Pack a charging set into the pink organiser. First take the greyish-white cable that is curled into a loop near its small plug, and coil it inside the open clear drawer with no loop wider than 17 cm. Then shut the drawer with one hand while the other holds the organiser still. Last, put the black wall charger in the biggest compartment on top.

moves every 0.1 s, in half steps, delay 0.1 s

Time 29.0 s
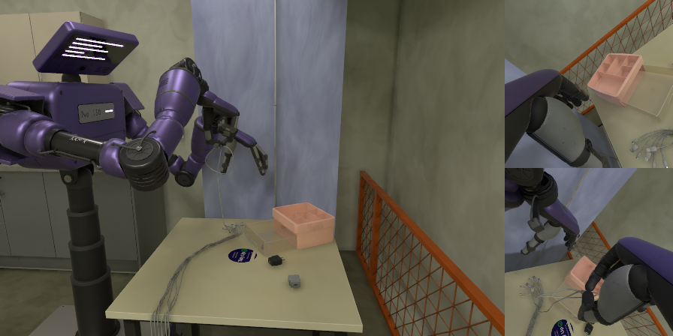C513 R463551599500600501585500552000t529571696i531600698m511579610r482575598l461573589e416544478 L484595658500600500401500510168t526518716i537318718m507317719r478316713l451319680e396613718

R524408551499504497500t501508497
R525408547501504496500t502509496i502491495
R527412548501506496500t502510496i502490495
R531416543i502489495e508436548
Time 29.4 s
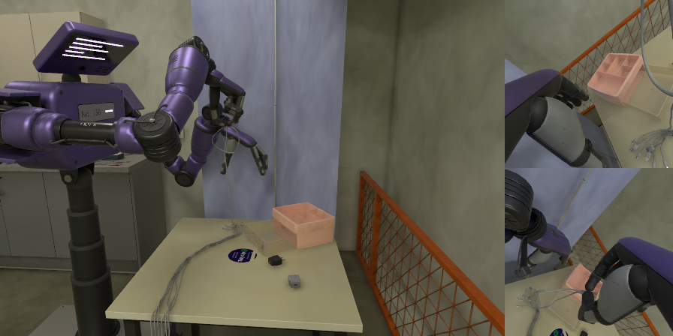C513 R469532610498600499587502550000t529571696i531600698m511579610r482575598l461573589e422527495 L483595658500600500401500510168t526518716i537318718m507317719r478316713l451319680e396613718

R533424533502504494500e502422524
R534432525505506493500t502510495e494412498
R534438517505506493500t502511495e488412481
R535444508e486420484
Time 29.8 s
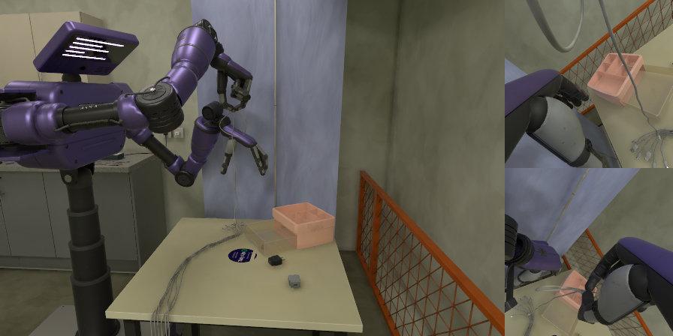C513 R477516617498600498588503547000t529571696i531600699m511579610r482575598l461573589e422507503 L484595658500600500401500510168t526518716i537318718m507317719r478316713l451319680e396613718

R539456499506504494500e492458493
R541464492e498490495
R540474485e501504496
R539482480504502495500e501508496
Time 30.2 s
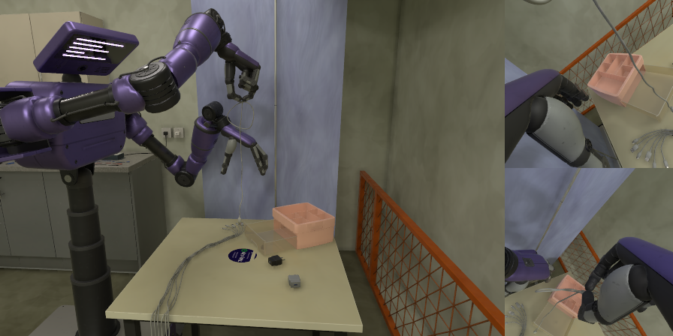C513 R485508618498600498589502545000t529571696i531600699m511579610r482575598l461573589e420492503 L484596658500600500401500510168t526518716i537318718m507317719r478316713l451319680e396613718

R538490478
R535498474
R529500472
R526500475
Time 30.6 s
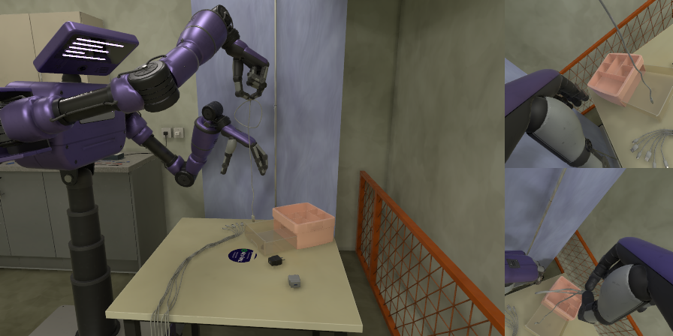C513 R494506612499600499589501545000t529571696i531600699m511579610r482575598l461573589e419491502 L484596658500600500401500510168t526518716i537318718m507317719r478316713l451319680e396613718

R522500480
R519500483
R514500486
R510498489
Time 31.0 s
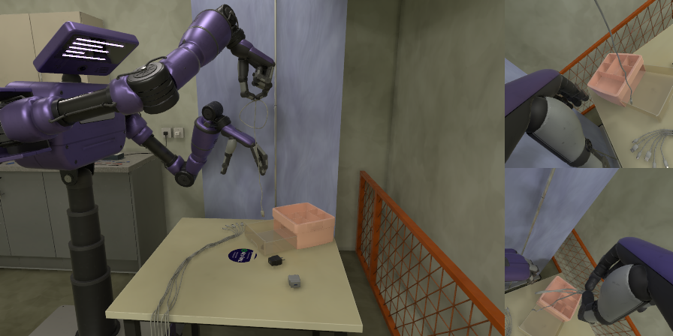C513 R500506608500600500589500545000t529571696i531600699m511579610r482575598l461573589e420492500 L484596658500600500401500510168t526518716i537318718m507317719r478316713l451319680e396613718

R505498493
R501498496
Rt501509496i501490495
Rt501506498i501493497m500500499
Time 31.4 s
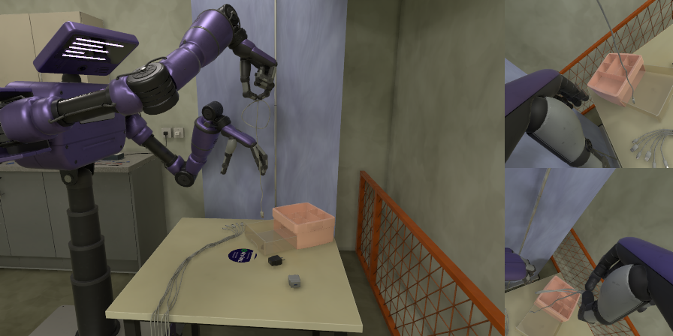C513 R502506606500600500590500545000t529571696i531600699m511579610r482575598l461573589e420493499 L484595658500600500401500510168t526518716i537318718m507317719r478316713l451319680e396613718

Rt501505498i501494497
hold
hold
hold
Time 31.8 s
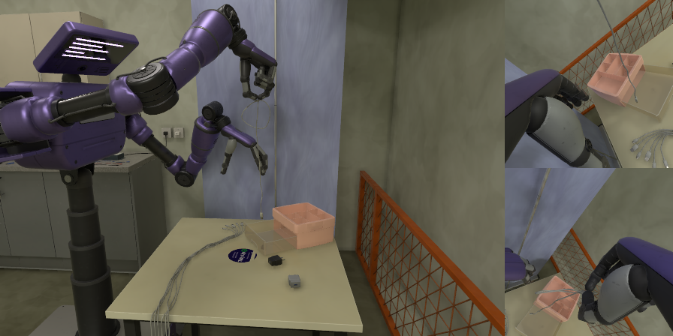C513 R502506606500600500590500544000t529571696i531600699m511579609r482575598l461573589e420493499 L484595658500600500401500510168t526518716i537318718m507317719r478316713l451319680e396613718

hold
hold
Rm500500501
hold
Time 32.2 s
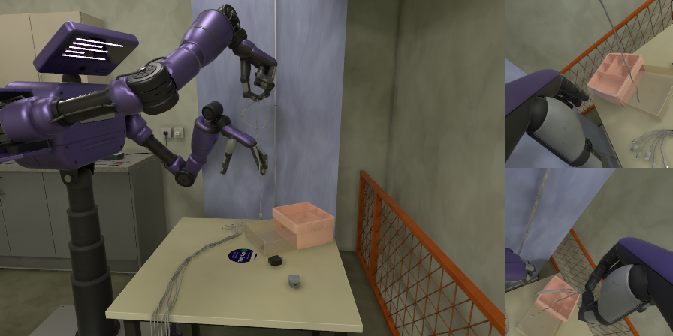C513 R502506606500600500590500544000t529571696i531600699m511579609r482575598l461573589e420493499 L484595658500600500401500510168t526518716i537318718m507317719r478316713l451319680e396613718

hold
hold
hold
hold
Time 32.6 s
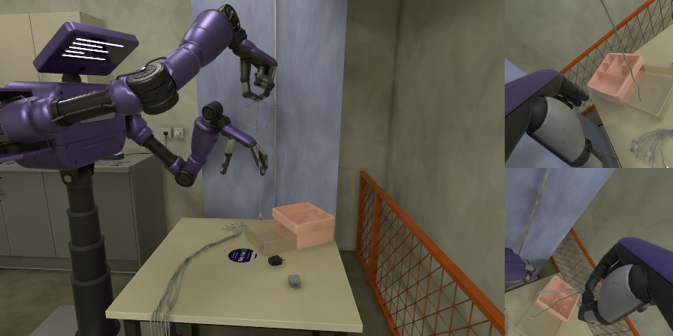C513 R502506606500600500590500544000t529571696i531600699m511579610r482575598l461573589e420493499 L484595658500600500401500510168t526518716i537318718m507317719r478316713l451319680e396613718

hold
hold
hold
hold
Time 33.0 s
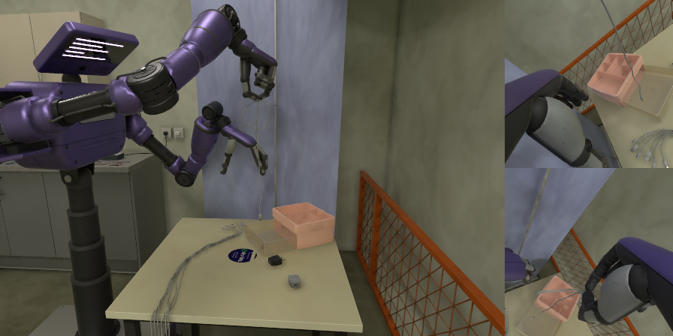C513 R502506606500600500590500544000t529571696i531600699m511579610r482575598l461573589e420493499 L484595658500600500401500510168t526518716i537318718m507317719r478316713l451319680e396613718

hold
hold
hold
hold
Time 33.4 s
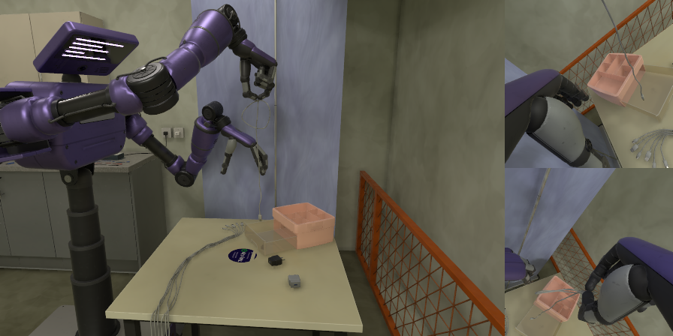C513 R502506606500600500590500544000t529571696i531600699m511579610r482575598l461573589e420493499 L484595658500600500401500510168t526518716i537318718m507317719r478316713l451319680e396613718

hold
hold
hold
hold
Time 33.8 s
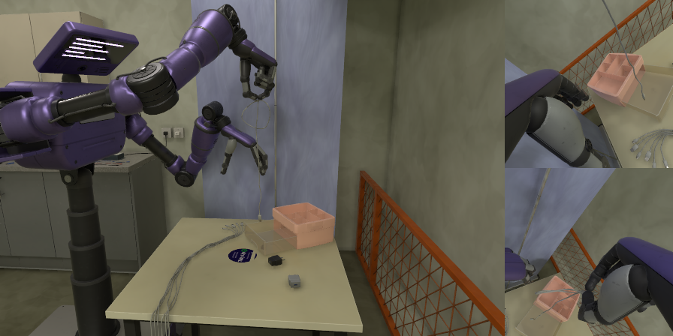C513 R502506606500600500590500544000t529571696i531600699m511579610r482575598l461573589e420493499 L484595658500600500401500510168t526518716i537318718m507317719r478316713l451319680e396613718

hold
hold
hold
hold
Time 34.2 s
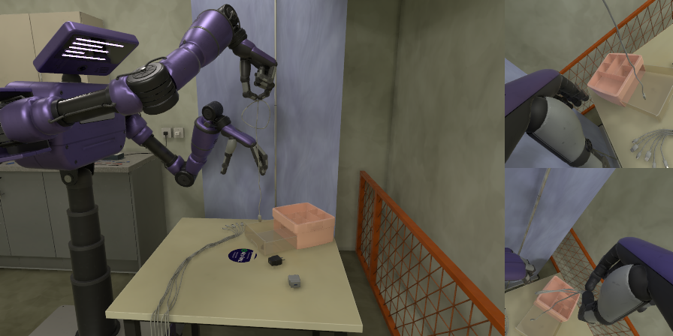C513 R502506606500600500590500544000t529571696i531600699m511579610r482575598l461573589e420493499 L484595658500600500401500510168t526518716i537318718m507317719r478316713l451319680e396613718

hold
hold
hold
hold
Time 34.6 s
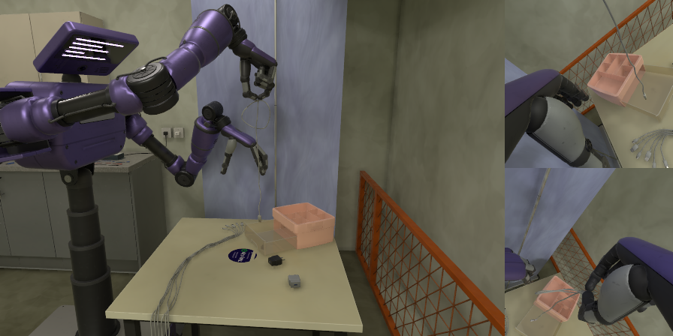C513 R502506606500600500590500544000t529571696i531600699m511579610r482575598l461573589e420493499 L484595658500600500401500510168t526518716i537318718m507317719r478316713l451319680e396613718

hold
hold
hold
hold
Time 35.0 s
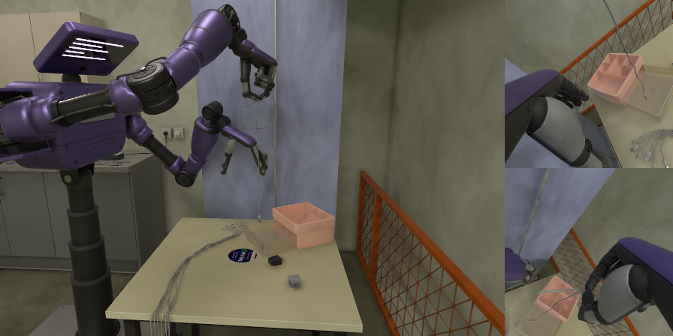C513 R502506606500600500590500544000t529571696i531600699m511579610r482575598l461573589e420493499 L484595658500600500401500510168t526518716i537318718m507317719r478316713l451319680e396613718

R491500497501498498500
R484504492501494496500
R478510484503490497500
R477516477504488495500
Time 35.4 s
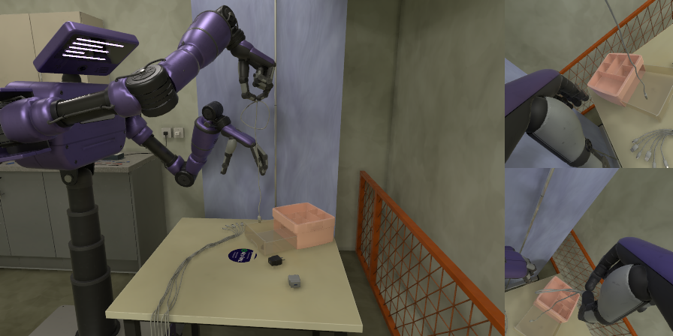C513 R500507605502600500588498547000t529571696i531600699m511579610r482575598l461573589e420494496 L484596658500600500401500510168t526518716i537318718m507317719r478316713l451319680e396613718

R481526470504488495500t501506497i501493496
R488538464505490498500t501507497i501492496e497550450
R500550460506494500500t502508497i502491496e495558449 Le503498497
R512560455506498502500t502509496i502490495
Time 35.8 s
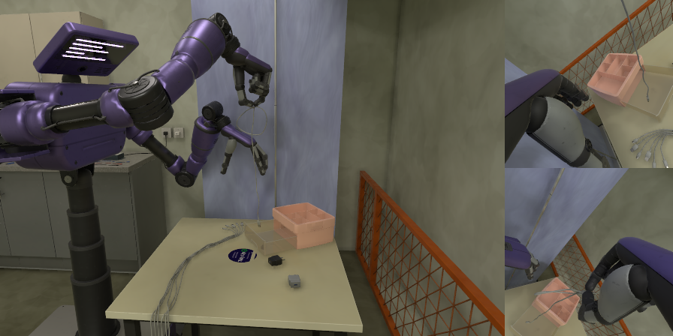C513 R497515599508600504584491554000t528571696i531600699m511579610r482575598l461573589e418503484 L483596658500600500401500510168t526518716i537318718m507317719r478316713l451319680e397613718

R519564458508498503500t502510496i502489495
R524574464507496505500t502511495
R530578477507490505500
R529576489505484504500i502488494
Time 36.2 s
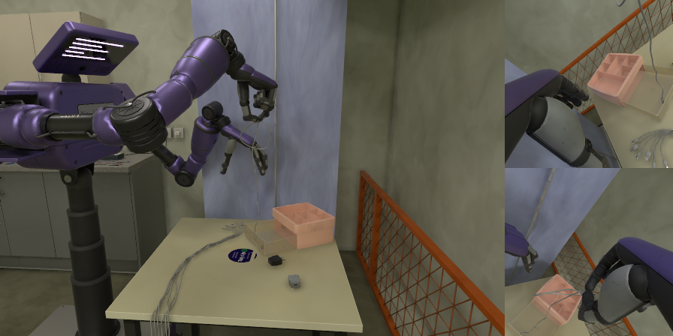C513 R502530590507599509582489556000t529571696i531600699m511579610r482575598l461573589e417516473 L483595658500600500401500510168t526518716i537318718m507317719r478316713l451319680e396613718

R521574506505478504500
R517572519505474504500
R508574531505474504500
R500574536503480503500e508548537
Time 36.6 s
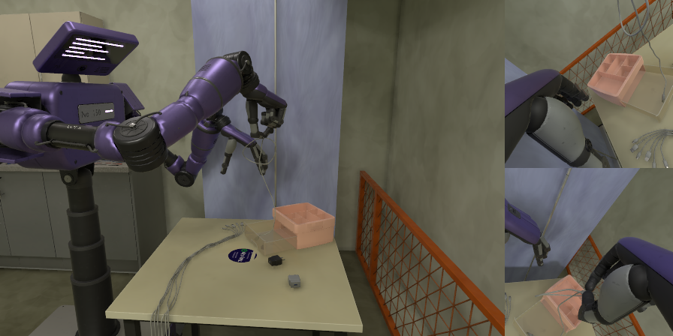C513 R507546592501599513571491570000t529571696i531600699m511579610r482575598l461573589e416529473 L483595658500600500401500510168t526518716i537318718m507317719r478316713l451319680e396613718

R487578542501490504500e507538534
R473576545496500505500
R465574543492510505500
R463568538492516505500
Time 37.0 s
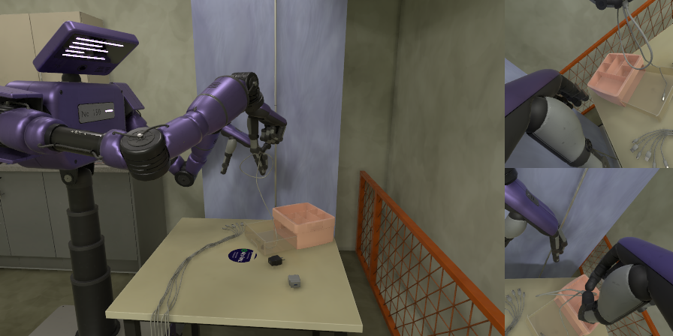C513 R505562600495599512566495575000t529571696i531600699m511579610r482575598l461573589e417537478 L484595658500600500401500510168t526518716i537318718m507317719r478316713l451319680e396613718

R469550527492516504500
R477532517493512502500
R487510508
R492502504
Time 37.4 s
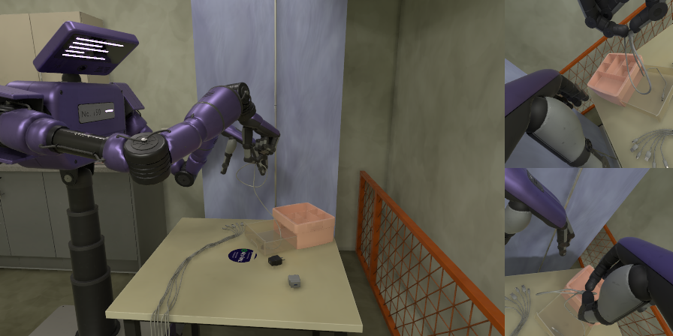C513 R499574606493600506575501567000t529571696i531600699m511579610r482575598l461573589e417541481 L484595658500600500401500510168t526518716i537318718m507317719r478316713l451319680e396613718

hold
Rt502509496i502490495
Rt501506497i501493496m500500499
Rt501505498i501494497
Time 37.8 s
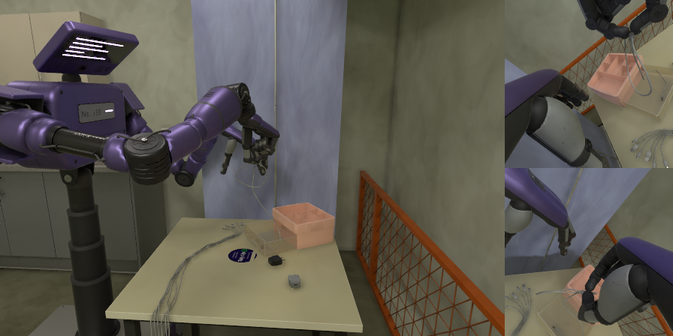C513 R498575606493600506574501567000t529571696i531600699m511579610r482575598l461573589e417541481 L484595658500600500401500510168t526518716i537318718m507317719r478316713l451319680e396613718

hold
hold
hold
hold
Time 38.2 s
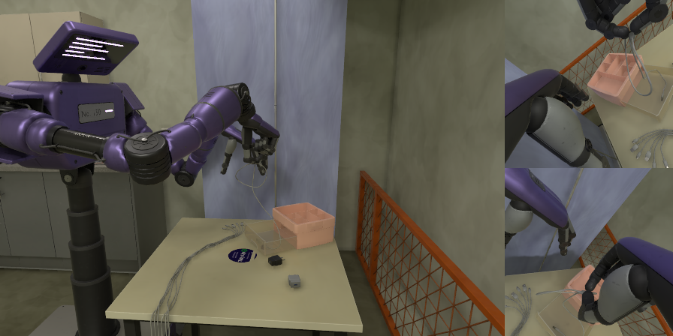C513 R498575606493600506574501567000t528571696i531600699m512579609r482575598l461573589e417541482 L484595658500600500401500510168t526518716i537318718m507317719r478316713l451319680e396613718

hold
R501508504501496504500
R503520510499494508500m500500501
R510538514500490513500t501506497i501493496
R515550518498490516500t502507497i502492496
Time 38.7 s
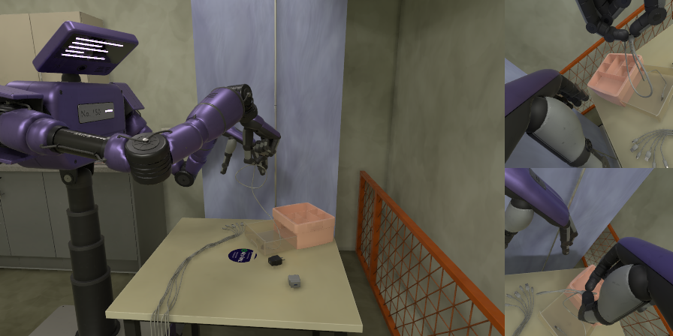C513 R499576606490599506573503569000t528571696i531600699m512579609r482575598l461573589e418541484 L483595658500600500401500510168t526518716i537318718m507317719r478316713l451319680e396613718

R519560518498494518500t502508496i502491495
R518562515498500518500t502510496i502490495
R516560508495508515500i502489495
R514554503490518509500t502511495i502488494
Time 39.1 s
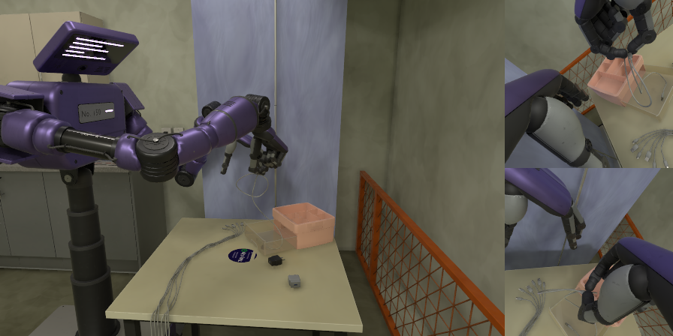C513 R502589610473596502566517573000t529571696i531600699m511579610r482575598l461573589e420543497 L484596658500600500401500510168t526518716i537318718m507317719r478316713l451319680e396613718

R510548495485524505500e505494540
R509544488482528502500
R509542482482526502500
R506546477482520502500
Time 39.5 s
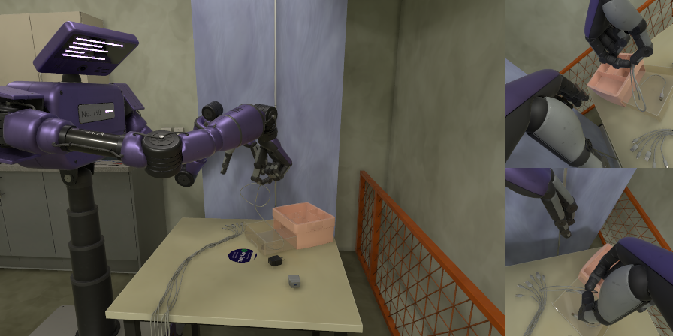C513 R504600610464593499573529562000t529571696i531600699m511579610r482575598l461573589e421542505 L483595658500600500401500510168t526518716i537318718m507317719r478316713l451319680e396613718

R505550474482512504500
R504554476483504505500
R503552475487498506500e504484553
R503548475490494505500e503474546
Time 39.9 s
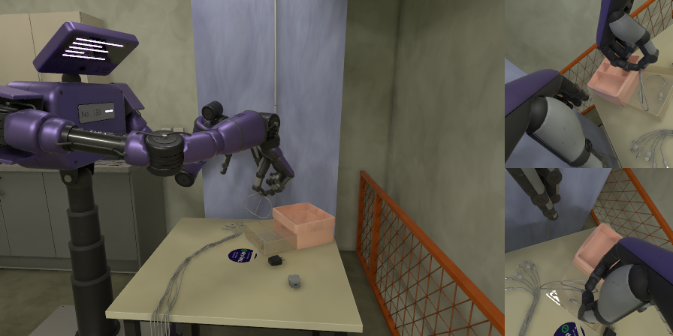C513 R506612603458590490578541547000t529571696i531600699m511579610r482575598l461573589e422542511 L484595658500600500401500510168t526518716i537318718m507317719r478316713l451319680e396613718

R503530480493494502500e503480546
R500518487496496499500e502490537
R498506495
hold
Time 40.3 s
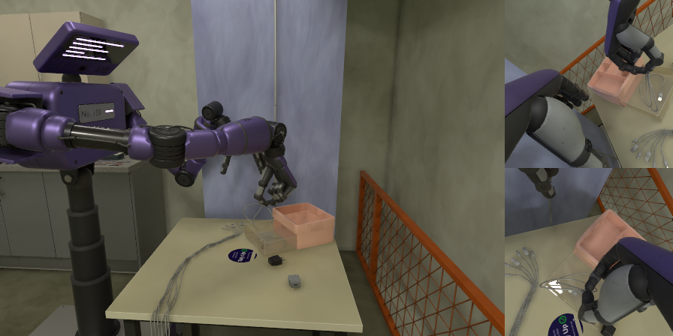C513 R507620599454587484573548548000t529571696i531600699m511579610r482575598l461573589e422537515 L484595658500600500401500510168t526518716i537318718m507317719r478316713l451319680e396613718

Rt502509496i502490495
R496498501t502510495i502489494
Rt501509496i501490495
Rt501506497i501493496m500500499
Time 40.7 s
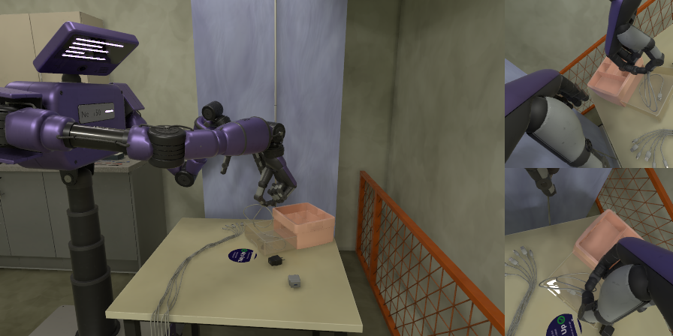C513 R507621598455588483574547548000t529571696i532600699m511579610r482575598l461573589e423537513 L483595658500600500401500510168t526518716i537318718m507317719r478316713l451319680e396613718

Rt501505498i501494497
R496498499
hold
hold
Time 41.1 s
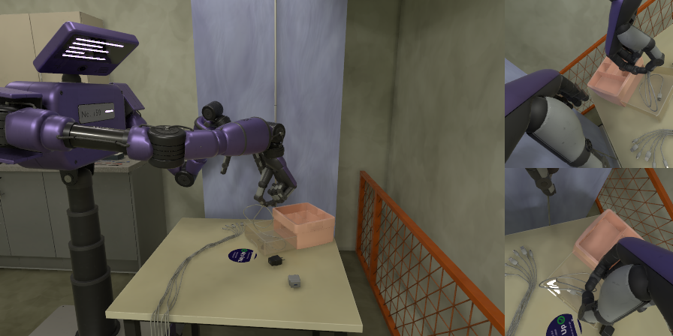C513 R507621598455588483574547548000t529571696i531600699m512579609r482575598l461573589e422538513 L483595658500600500401500510168t526518716i537318718m507317719r478316713l451319680e396613718

hold
hold
R504494495498498493500
R512490491497498486500e502488511
R520488486497496478500t501506498i501493497m500500501e502490490
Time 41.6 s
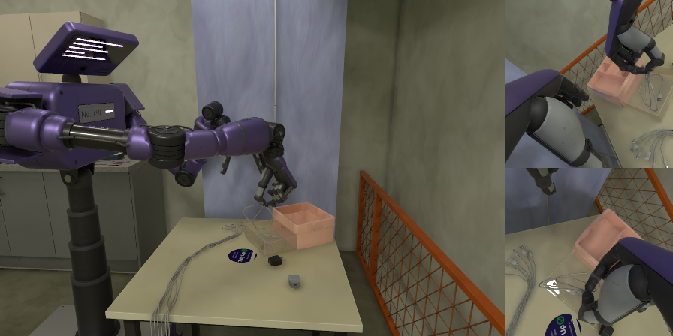C513 R508621598457589483575546548000t529571696i531600699m512579609r482575598l461573589e422538512 L484596658500600500401500510168t526518716i537318718m507317719r478316713l451319680e396613718

R527486484499492472500t501507497i501492496e500496477
R530492481501488473500t502508497
R532498477504484476500t502509496i502490495
R529508479509480482500t502510496i502489495
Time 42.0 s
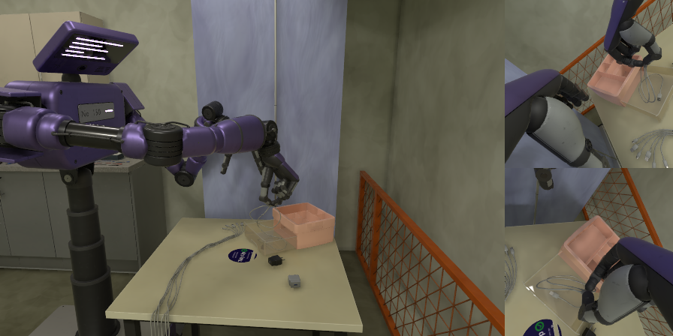C513 R514620595473594479579534551000t528571696i531600699m511579610r482575598l461573589e422534503 L483595658500600500401500510168t526518716i537318718m507317719r478316713l451319680e396613718

R525514479512476490500t502511495i502488494
R521520482515472495500
R519524483517470495500
R514528486516472491500
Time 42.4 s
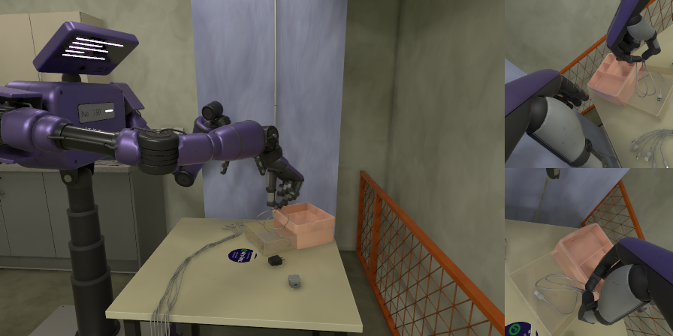C513 R523623591489598482570520568000t528571696i531600699m512579610r482575598l461573589e421539495 L483595658500600500401500510168t526518716i537318718m507317719r478316713l451319680e396613718

R513526488516474486500
R510524489514476484500
R505526491513478481500
R503526491512478479500
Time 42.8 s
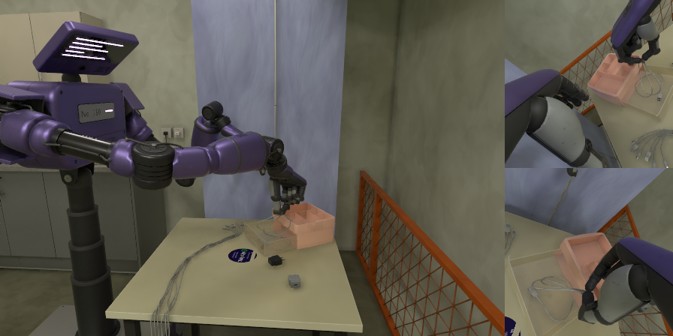C513 R527629589500600491554507584000t528571696i531600699m511579610r482575598l461573589e418548488 L483595658500600500401500510168t526518716i537318718m507317719r478316713l451319680e396613718

R500526489510476478500e483546483
R499526485506476477500
R498526482504474478500
R494524481502474482500
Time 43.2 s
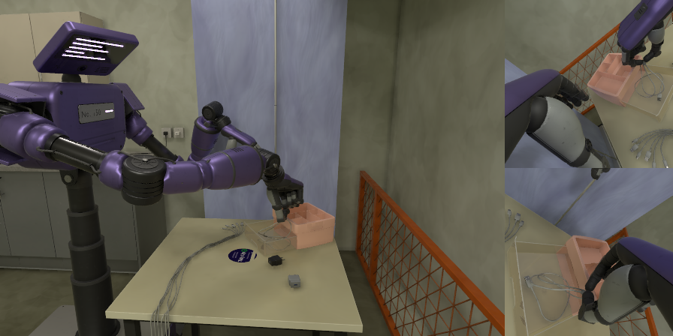C513 R529634587516599498540495592000t528571696i531600699m511579610r482575598l461573589e413557479 L483596658500600500401500510168t526518716i537318718m507317719r478316713l451319680e396613718

R495520479501476485500
R493516485499482491500
R496510488499490496500
R496504494498496499500
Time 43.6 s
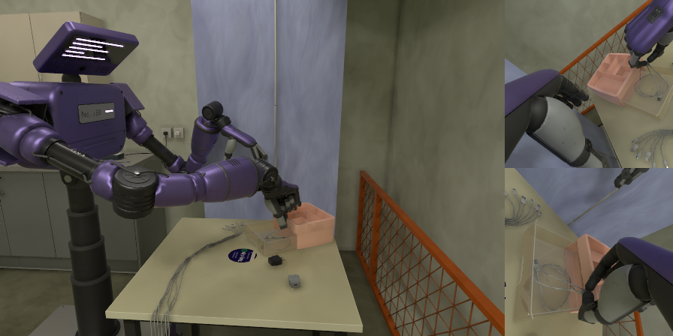C513 R530638584531595504520490597000t528571696i531600699m511579610r482575598l461573589e409563473 L483595658500600500401500510168t526518716i537318718m507317719r478316713l451319680e396613718

hold
R497496501
Rt502508497i502491496m500500499
R497498501500500500500t501505498i501494497
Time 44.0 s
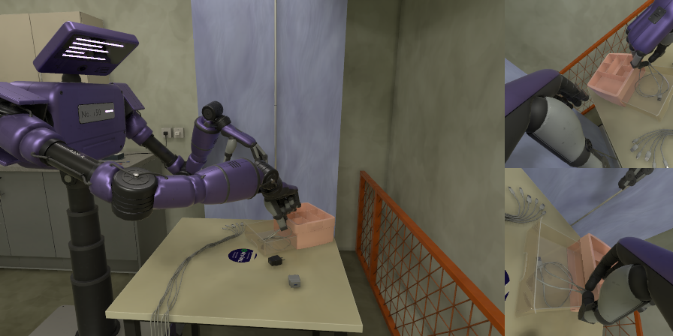C513 R530640583532595504517490598000t528571696i531600699m512579610r482575598l461573589e408564473 L484595658500600500401500510168t526518716i537318718m507317719r478316713l451319680e396613718

hold
R495494502500498500500
R489490507499494502500
R482484515496486505500
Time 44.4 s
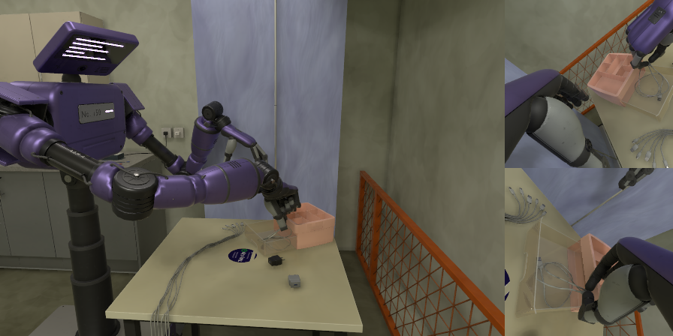C513 R529640583532595504516490598000t528571696i531600699m512579609r482575598l461573589e409564474 L484595658500600500401500510168t526518716i537318718m507317719r478316713l451319680e396613718

R475480521493480508500t501506498i501493497m500500501
R473478527490476509500t502507497i502492496
R472484530487474508500t502508496i502491495
R476492530482476502500t502509496i502490495
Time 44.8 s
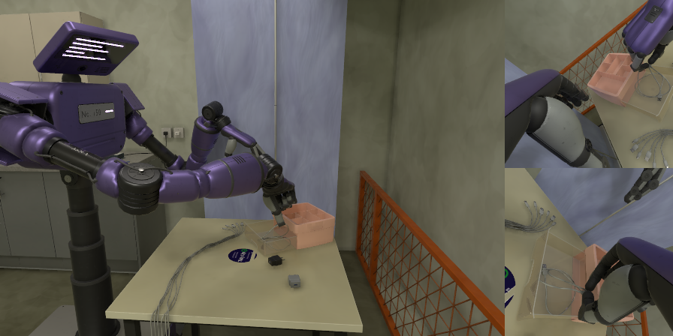C513 R525636587527596505502494600000t528571696i531600699m512579610r482575598l461573589e412561479 L484595658500600500401500510168t526518716i537318718m507317719r478316713l451319680e396613718

R483500530479478499500t502510496i502489495
R489508526476478496500t502511495i502488494
R493512519473478492500e525468590
R492518510473478492500e521472584
